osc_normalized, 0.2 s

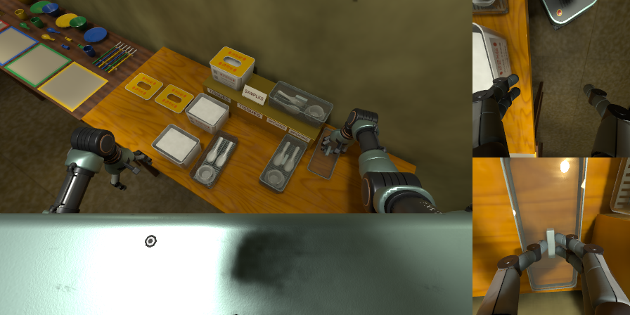R 518 -411 29, 3 5 -100, 49 87 6, 9, tips 0 -14 146, 12 12 148, -12 13 147. L 365 362 147, 0 0 -100, -84 54 0, 102, tips 0 60 145, 12 -59 147, -12 -58 147. Base. Head 0 65. Camera 113 0 834, 42 0 -91, 0 -100 0

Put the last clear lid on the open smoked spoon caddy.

[0.000, 0.000, 0.000, 0.000, 0.000, 0.000, 1.00, 0.000, 0.062, -0.033, 0.000, -0.048, -0.022, 0.000, -0.048, -0.024, 0.000, 0.000, 0.000, 0.000, 0.000, 0.000, -0.62, 0.000, 0.000, 0.000, 0.000, 0.000, 0.000, 0.000, 0.000, 0.000, 0.000, 0.000, 0.000, 0.000, 0.000]
